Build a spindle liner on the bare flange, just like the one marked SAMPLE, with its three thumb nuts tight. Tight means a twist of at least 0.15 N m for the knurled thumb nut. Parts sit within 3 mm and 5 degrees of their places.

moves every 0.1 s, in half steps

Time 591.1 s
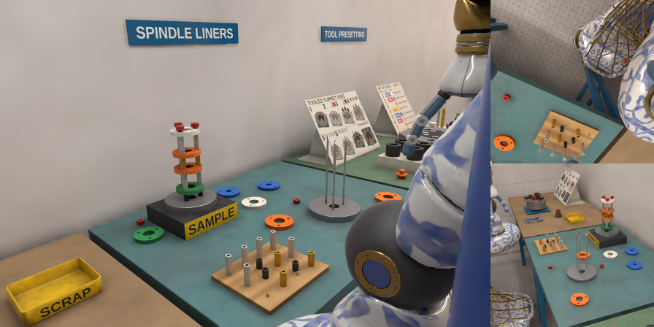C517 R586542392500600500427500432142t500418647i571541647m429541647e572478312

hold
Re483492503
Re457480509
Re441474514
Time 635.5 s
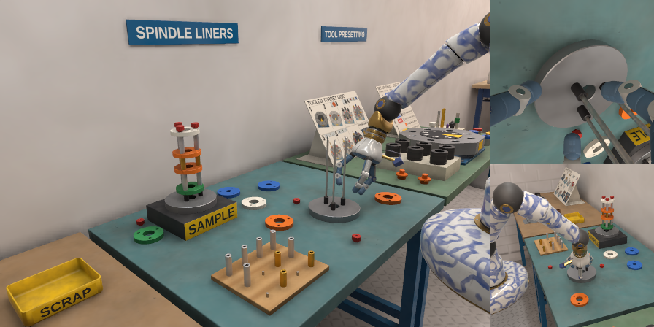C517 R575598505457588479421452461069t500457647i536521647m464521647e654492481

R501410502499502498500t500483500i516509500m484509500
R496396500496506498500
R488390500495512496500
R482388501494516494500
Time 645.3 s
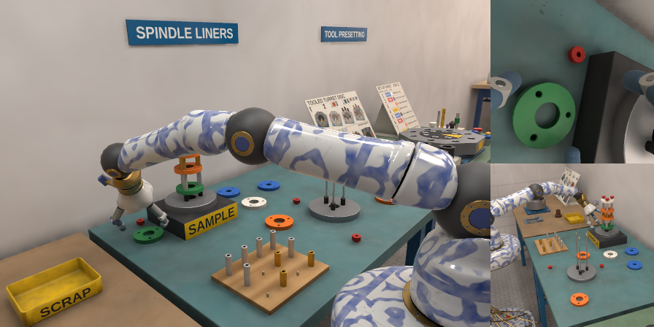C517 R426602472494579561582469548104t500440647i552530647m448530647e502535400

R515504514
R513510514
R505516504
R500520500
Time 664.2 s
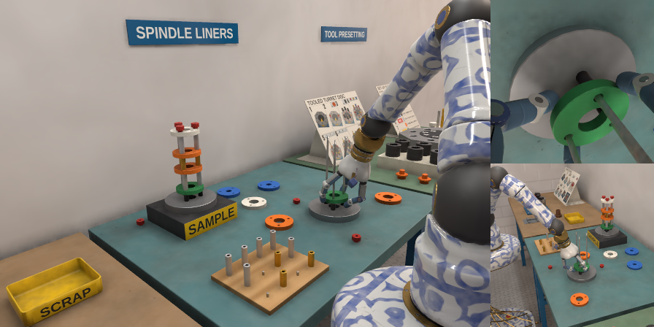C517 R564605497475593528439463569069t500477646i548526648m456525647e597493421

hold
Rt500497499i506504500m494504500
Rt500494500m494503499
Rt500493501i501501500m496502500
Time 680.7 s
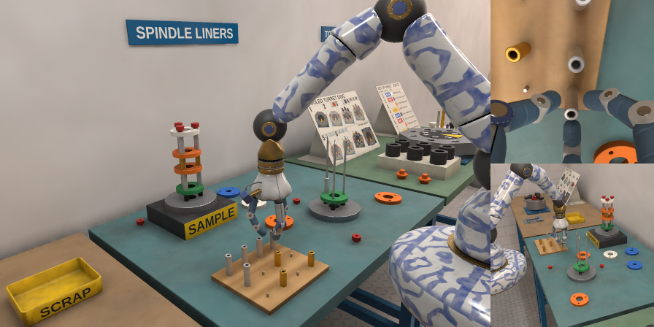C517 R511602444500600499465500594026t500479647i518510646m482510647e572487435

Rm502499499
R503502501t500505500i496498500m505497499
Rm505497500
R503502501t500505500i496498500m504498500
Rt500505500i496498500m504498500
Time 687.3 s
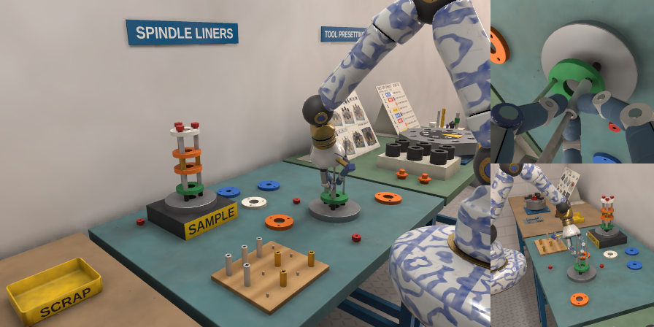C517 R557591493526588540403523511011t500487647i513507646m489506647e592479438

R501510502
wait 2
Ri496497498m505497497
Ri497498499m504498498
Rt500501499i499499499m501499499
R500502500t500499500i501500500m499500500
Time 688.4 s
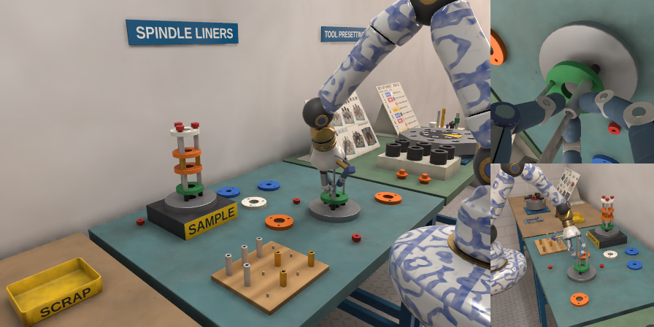C517 R557593493526588540403523511017t500484647i515508646m486507647e591480439

Rm495503500
Ri502502501
R499498498t500498500
R493488488m499501500
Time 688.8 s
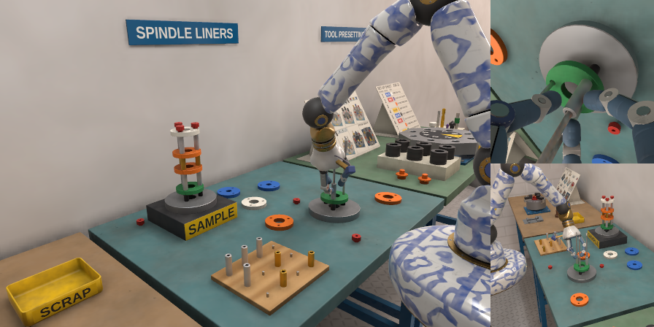C517 R557592492526588540403523511025t500479647i518510647m482510647e591480439

R485478474
R479470468e508490482
R479468468
R483472475497500499500i501500500
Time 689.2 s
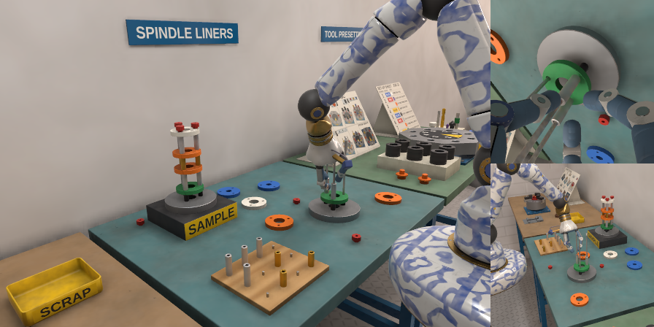C517 R553586486526588540403523511026t500479647i518510647m482510647e592478435

R480478477496498500500
R468490470490498503500
R452500454487496505500
R436506438483494507500
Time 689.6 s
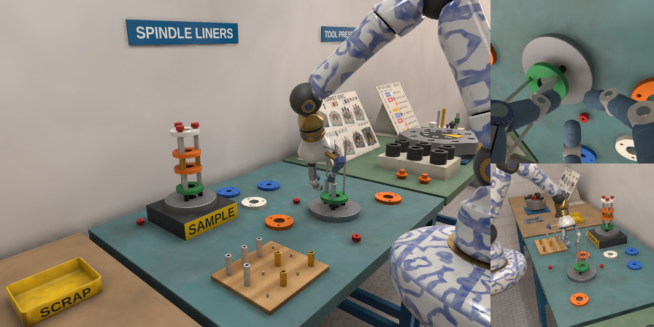C517 R545585478523591534403522507027t500479647i519510647m482510647e592477434

R424510426480492509500
R420512422478492510500
R419516420477490511500
R420516422478490513500
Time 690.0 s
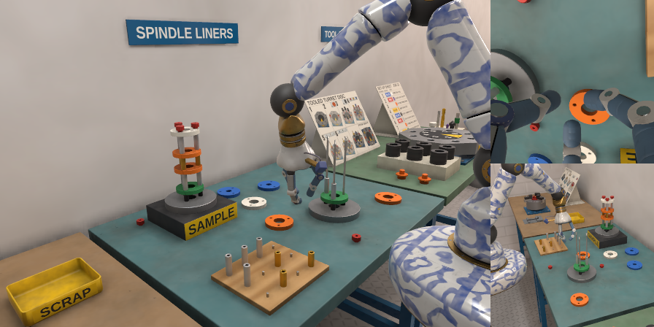C517 R528587461514597521401515498027t500479647i519510647m482510647e586480435

R420516422478490513500e471522522
R419516420478492513500e467526524
R420520422479492512500e464528521
R428522428482492513500
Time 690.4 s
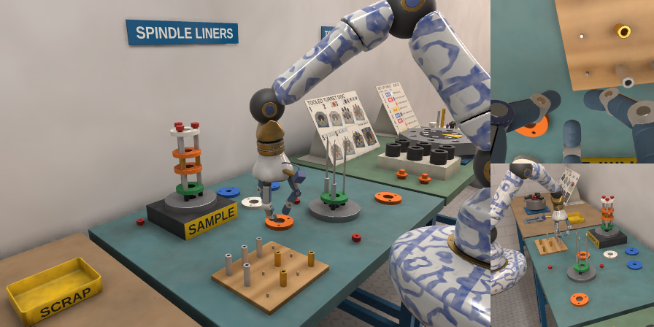C517 R512591444506600508401506490027t500479647i519510647m482510647e579485439

R439524439484492512500
R456524456487494510500
R470524473492496507500
R485526486
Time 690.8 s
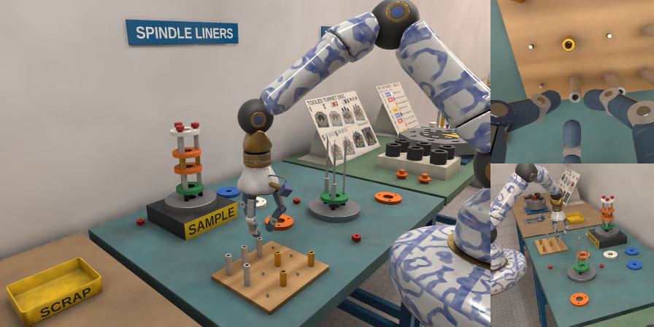C517 R503596436500600500401500486027t500479647i519510647m482510647e572490441

R495530496
R500530500498500501500
R500528500
R500516500
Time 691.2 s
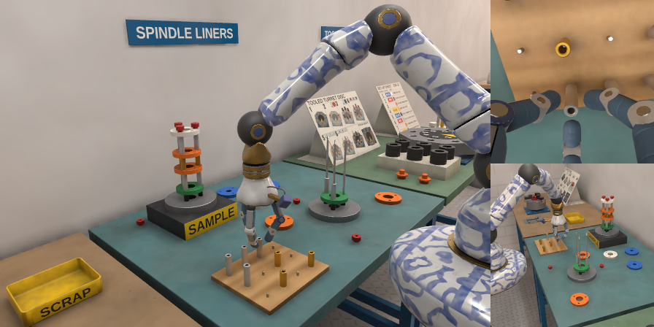C517 R503602435500600500401500486027t500479647i519510647m482510647e570493443

hold
hold
R501500502
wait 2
Rt500506500i495497500m505497500
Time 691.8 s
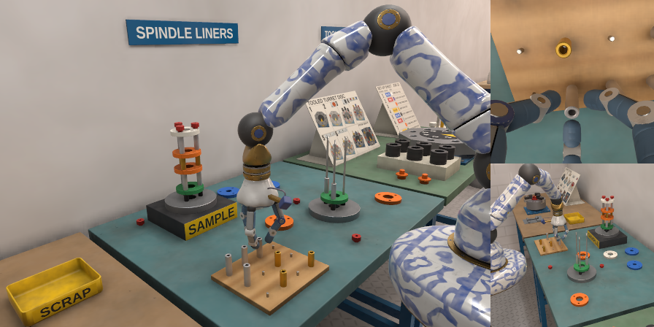C517 R503603436500600500401500486027t500479647i519510647m482510647e569493443

R500502500
Rt500506500i494497500
Rt500506500i494497500m505497500
Rt500506500i494497500m505497500
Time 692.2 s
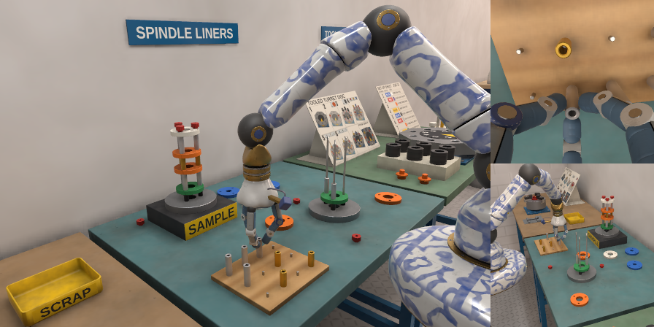C517 R503603436500600500401500486014t500486647i513507647m487508647e569493443

Rt500506500i494497500m505497500
Rt500502498i496498497m503498498
Rt500505497i492495495m507496496
R500500500
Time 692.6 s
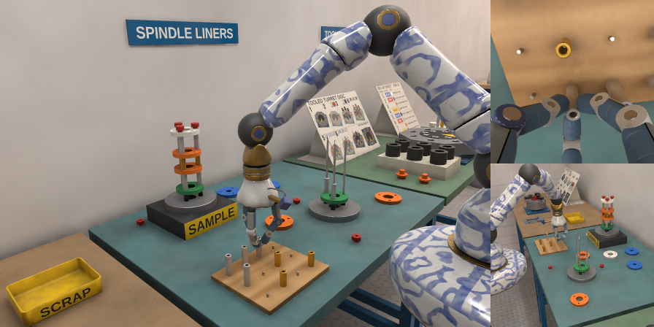C517 R503603436500600500401500486010t500488647i511506647m488506647e569493443

R502490499i494496496m506497496
R502480499
R504472502
R508466509
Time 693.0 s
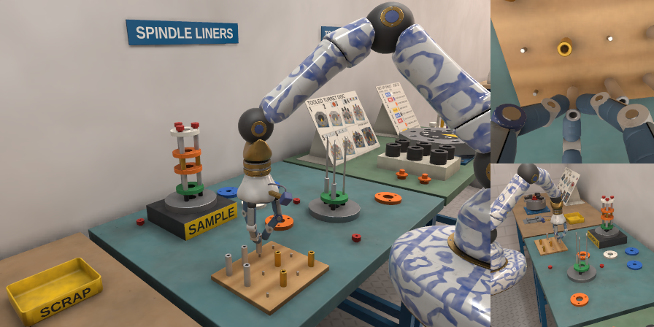C517 R503599436500600500401500486009t500488647i511506647m488506646e571492442

R522452522
R537436536500498500500
R549426548
R553420555
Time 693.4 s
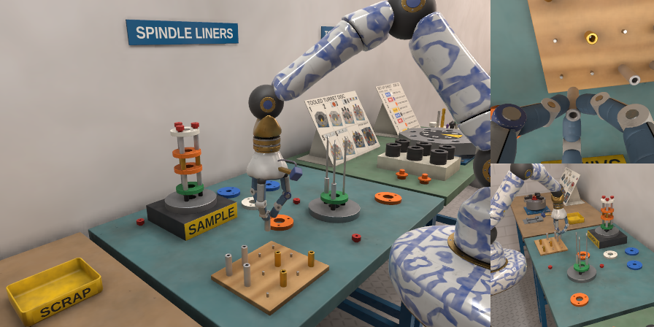C517 R510587443499600500401499485009t500488647i511506647m488506646e581485441

R558418559499498498500e572466488
R560420560e570468485
R562424563499498498500
R562424563
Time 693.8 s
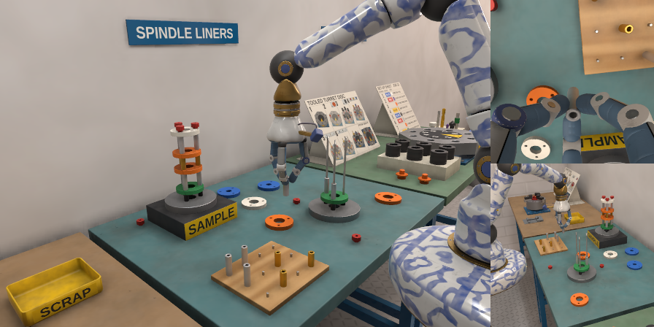C517 R522571455499600500401499484009t500488647i511506647m488506646e596477437

R563426565500498500500
R566430566
R568436569499498498500
R570440573
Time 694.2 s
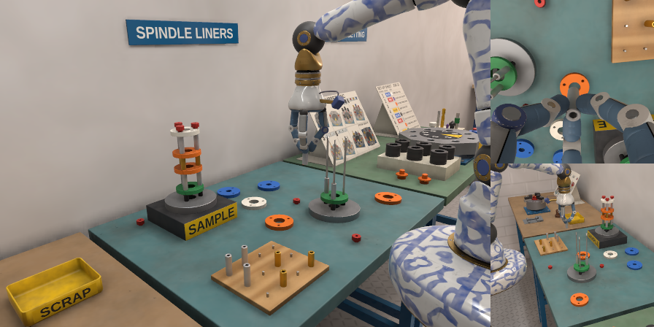C517 R536556469499600500401499483009t500488647i511506647m488506646e605473430

R571444574499498498500m506498498
R574448575502498499500
R577454576502498499500
R578460577
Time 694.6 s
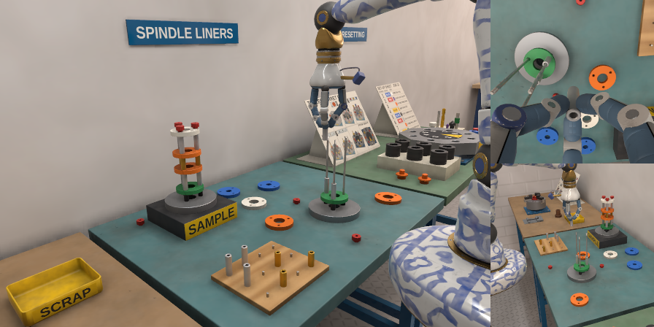C517 R551545484499600500402499481009t500488647i511506647m489507647e610472428

R574468575499498498500
R565478568e523510531
R553490555501498497500e521510527
R539502540502498499500
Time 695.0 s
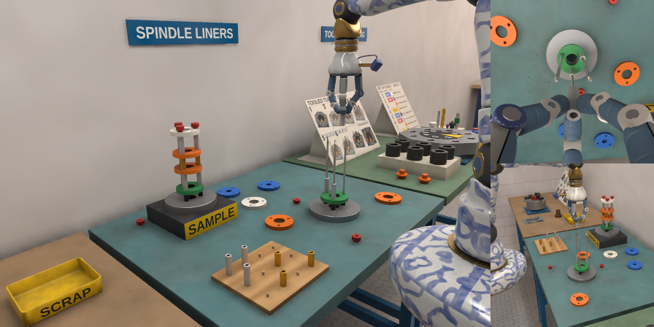C517 R565540498499600499402499480009t500488647i511506647m489507647e614474434

R521512520
R508518507
R500514500
hold
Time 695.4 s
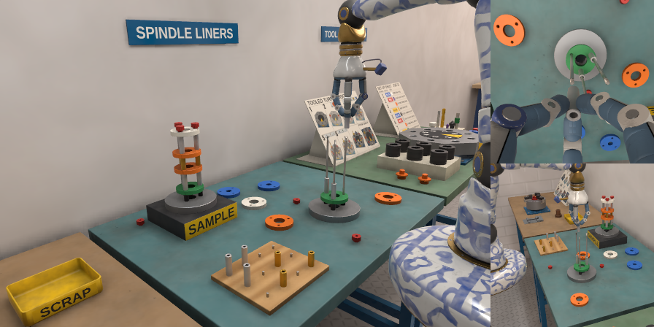C517 R568543501499600500402499479009t500488647i511506647m489507647e615474435

hold
R500500500i493497497m505496497
hold
R501506502
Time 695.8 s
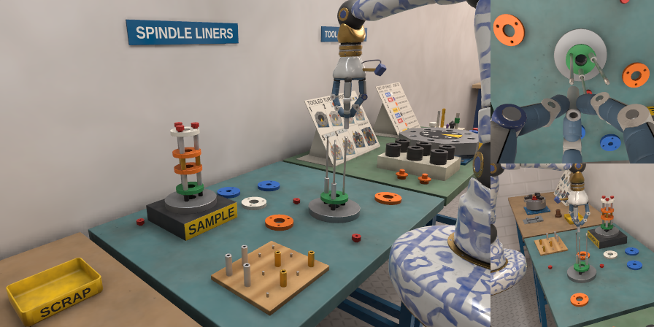C517 R568543501500600500402500479009t500488647i511507647m488506647e615474435

R500514504
R500520504
R501520502
R500518500
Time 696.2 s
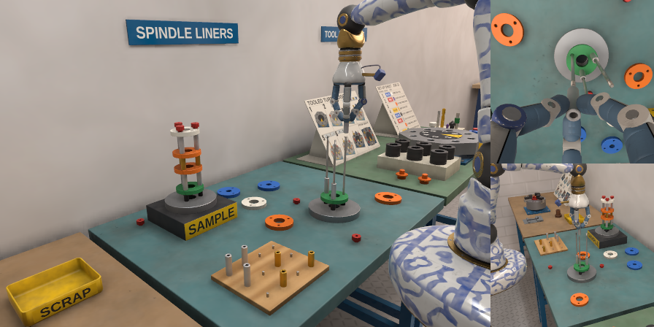C517 R568547502500600500402499479009t500488647i511507647m488506647e615475436

R500516500
R500514500
R500514500
R500520500
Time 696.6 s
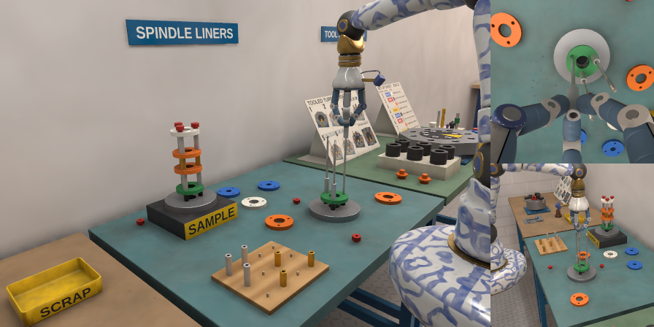C517 R568550502500600500402500480009t500488647i511507647m488506647e615475437

R500530500
R500540500
R501544497t500505497m506498497
R502540499498500508500
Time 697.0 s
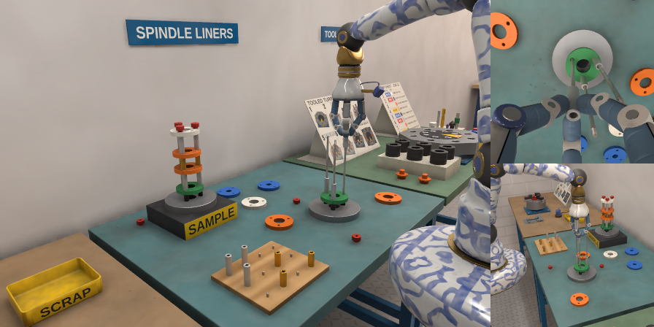C517 R568558502500600500402500479009t500489647i511507647m488506647e615476438

R503532501497500518500
R505530501496500528500
R505532501494500534500
R505534501492500537500
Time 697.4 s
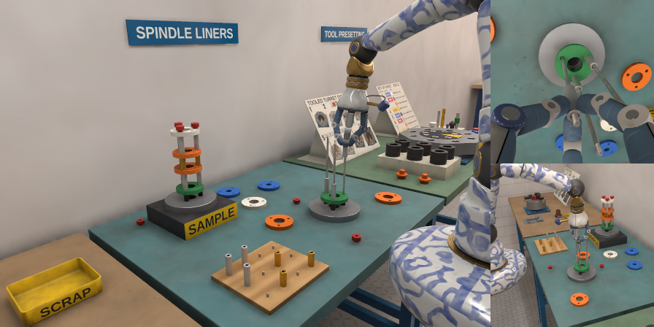C517 R568565502482598496404482480009t500489646i511507647m488507646e620476439

R505534501493500539500
R504534500492500537500e560522523
R504536500492500535500
R503548501495500524500
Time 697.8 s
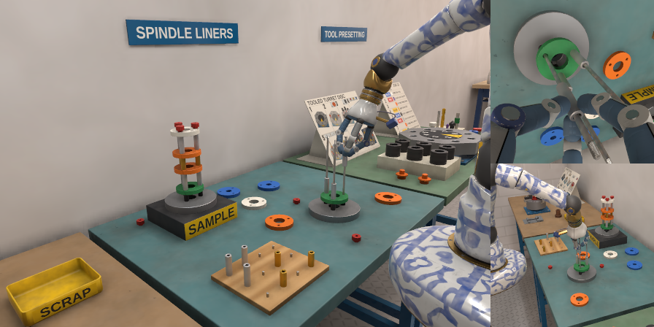C517 R569572502458590491412457481010t500489645i512508648m488507647e632481444

R500562500498500513500t500503499i493495496
R497570499
R497570499
R497558499
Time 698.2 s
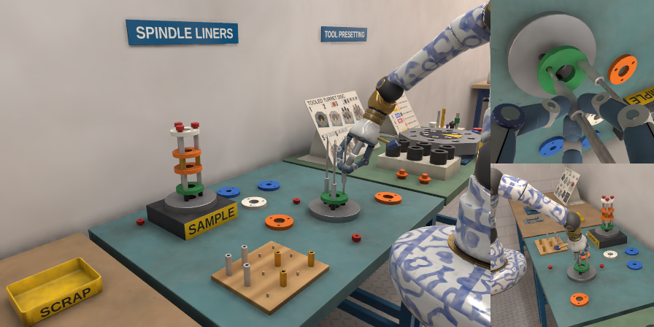C517 R569586502452587490415451482010t500489646i512507648m488507646e636487451

R497542499
R497528499
R497518499
R497510499
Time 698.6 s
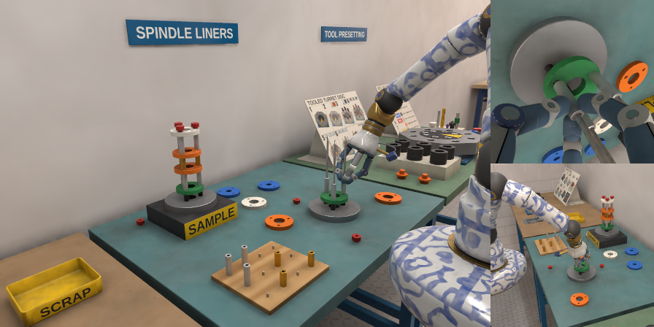C517 R568592502452587490415451482010t500489646i512507648m489507646e637489455

hold
hold
Rt500503499i491495495m506499497
Rt500502499i493496496m505499498
R497502499t500501500i498499499m502500500
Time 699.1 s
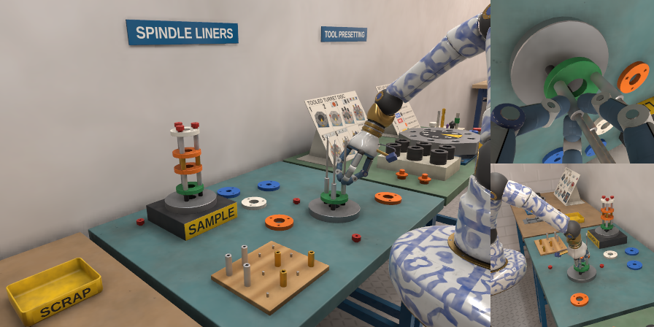C517 R568593502453587490414452482010t500489646i512507648m489507646e637490455

Rt500499500i501500500m499500500
R499502498t500499500i501501500m499501500
Rt500498500i502501500m498501500
Rt500498500i502501500m498502500
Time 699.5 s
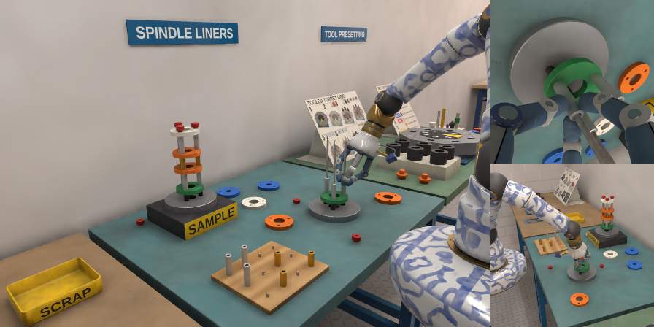C517 R568593502452587490414451482014t500487646i514508648m487507647e637490455

Rt500494500i505503500m495503500
Rt500493500i504503499
Rt500494500i503502499
Rt500497500
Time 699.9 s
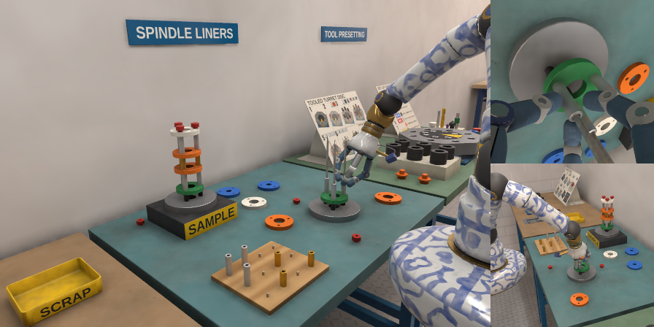C517 R568593502453587490414452482025t500480646i518511647m483510647e637490455

R504496502t500497500i503501500m497502500
R516486504t500492500i507504500m492504500
R529476506t500487501i512506500m488507500
R536472507t500483501i515508500m485509500
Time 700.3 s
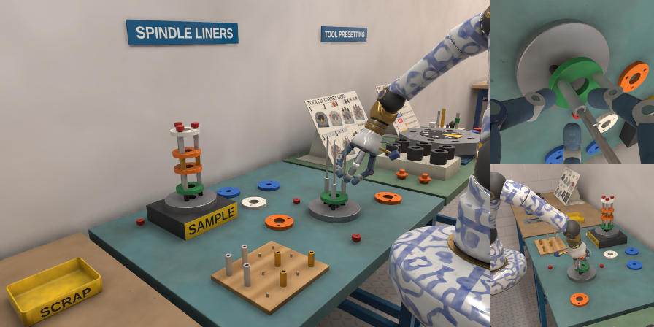C517 R571590502453588490414452482039t500472646i523514647m477514647e638489453

R535472508t500483500i516509500m484509500
R526474505499502498500m489506500
R519480505498506497500
R520494507495512491500
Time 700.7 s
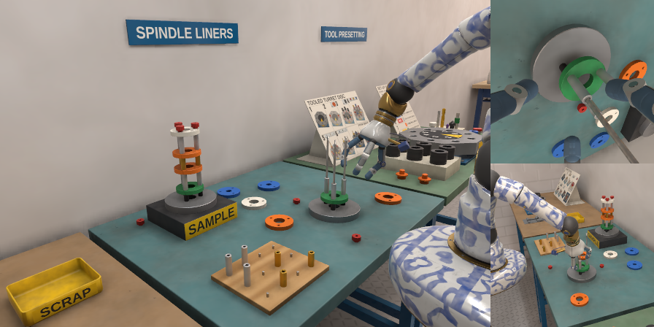C517 R577585504454588491413453484072t500456647i538522647m462522647e639486449

R526506508493516488500
R534516510491522484500
R539520512491528480500
R543522514492532479500
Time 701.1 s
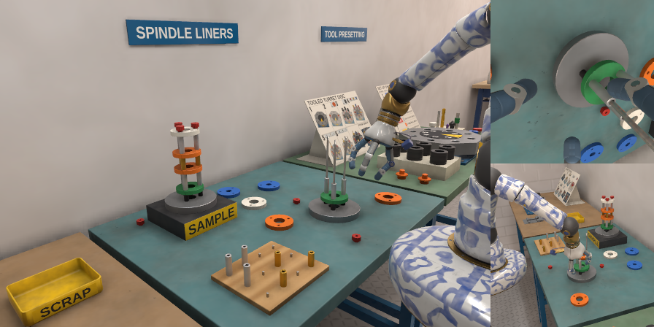C517 R584588506462592492408462501074t500455646i539522647m462522647e636485449

R541522515492532479500
R543524514492532479500
R543524514494532478500
R542526513497532479500
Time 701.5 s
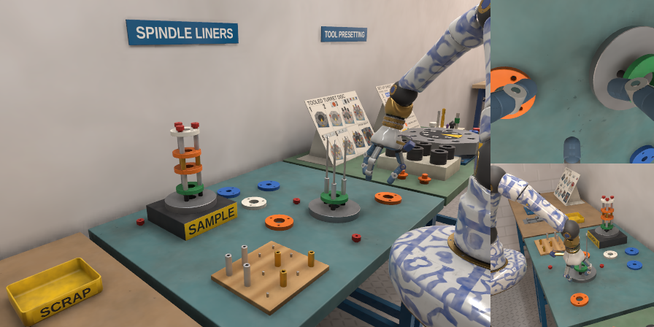C517 R594593509474596494406476524074t500455646i539522647m461522647e632485450

R543526514497532479500
R543526514498534480500
R541528515498534480500
R542530513500532479500
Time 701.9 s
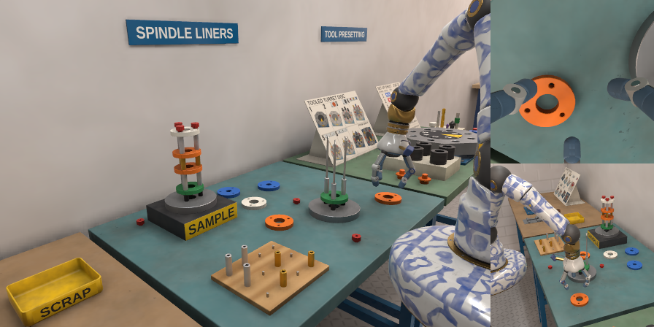C517 R603599512486599497412489547074t500455646i539522647m461522647e628486453

R539530512501530481500
R535528512503528485500
R529528511504524486500
R517530506501514490500
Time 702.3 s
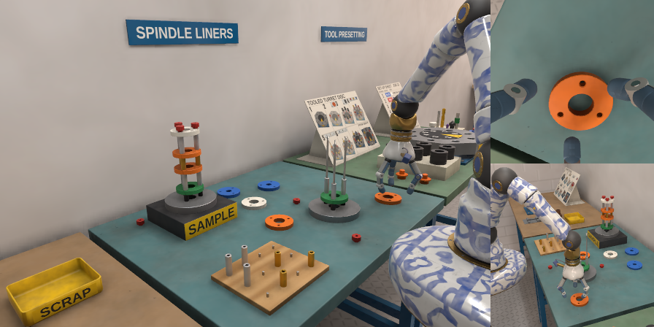C517 R611605515497600499423498564074t500455646i539522647m461522647e624488456

R508526502501508495500
R503514501
hold
R500500500
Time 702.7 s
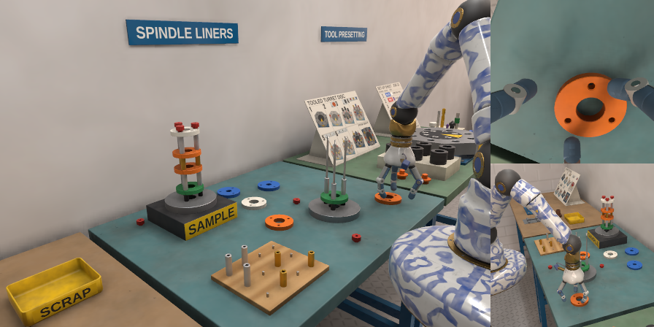C517 R612609515499600500425499567074t500455646i539522647m461522647e623489458

hold
Rt500508500i508505500m492505500
hold
Rt500508501i508505500m492505500
Rt500508500i509505499m491505499
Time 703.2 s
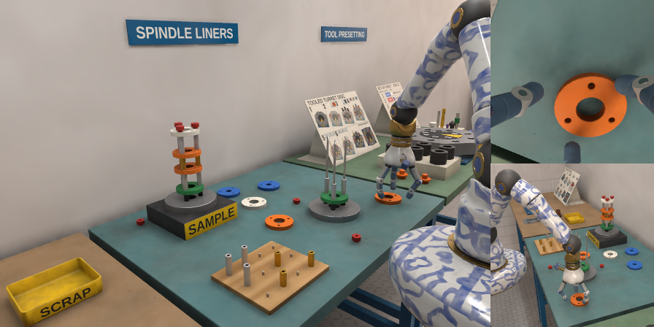C517 R612609515499600500425499566080t500463647i546527647m454526647e623489458

Rt500508500i507504500m493504500
Rt500507500m494503500
Rm497502500
Rt500502500
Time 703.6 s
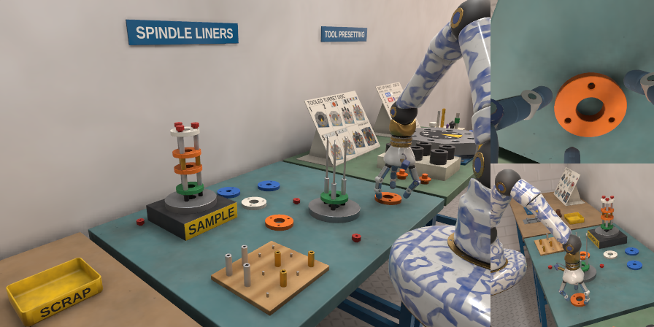C517 R612609515499600500425499566085t500471647i553531647m447530647e623489458

hold
hold
R500504500500498500500
R499510503
R499514503500498500500
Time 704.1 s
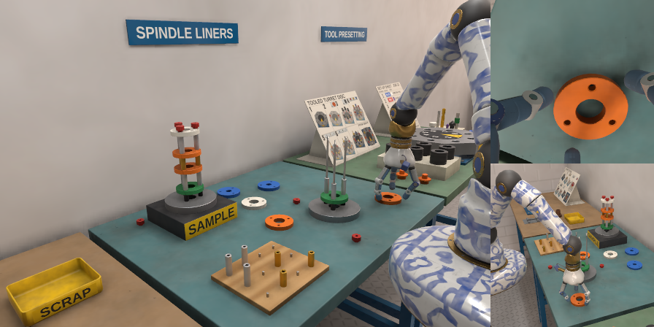C517 R612610515499600500425500566085t500471647i553531647m447531647e623490459

R498516501
R498516501
R500514500
R500508500
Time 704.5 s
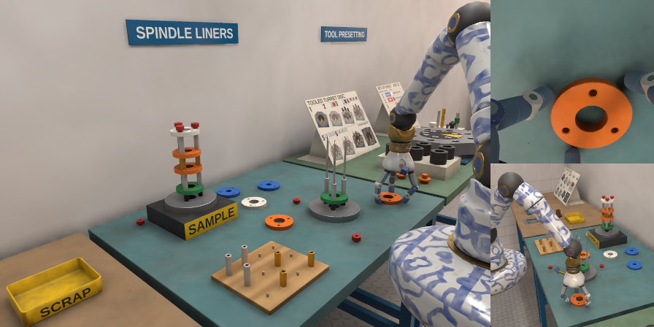C517 R612614516499600500424500565085t500471647i553531647m447531647e623491461

hold
R500500500
hold
Rt500504500i494496501m506496501
hold
Ri494496501m506496501
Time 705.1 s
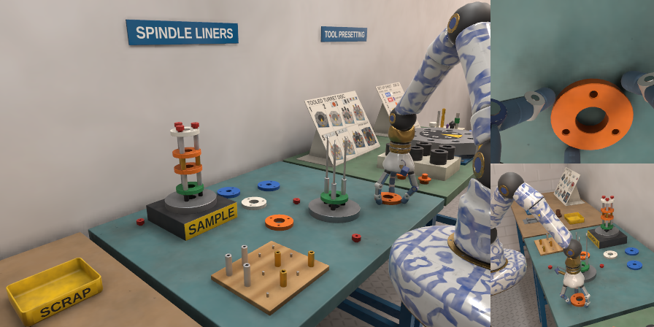C517 R612614515499600500424499565077t500474647i549528648m450529647e623492461

Ri494497500m506497500
Rm506497500
Ri496498500m506497500
Ri494497500m506497500
Rt500501499i493498500m507497500
hold
Rt500502499i492499500m507498500
Rt500503499
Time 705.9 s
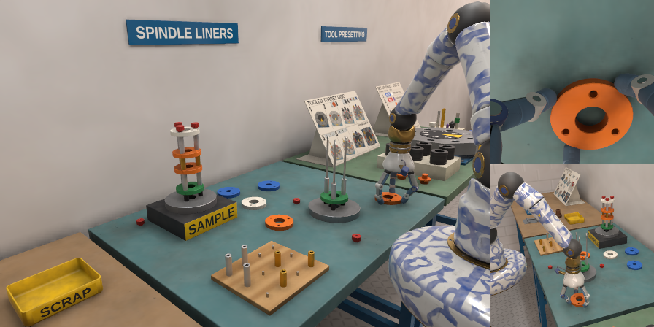C517 R612614516499600500424499565071t500475646i546526648m454526648e623492461

Ri492500500m508499500
hold
R500498500
R499486498
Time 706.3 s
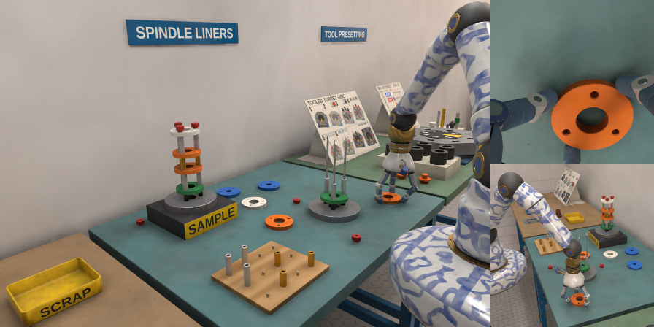C517 R612613515499600500424499565071t500476646i545527648m454526648e623492461

R497472499500504500500
R491452496500512500500
R484436496500522500500
R477430493499532498500
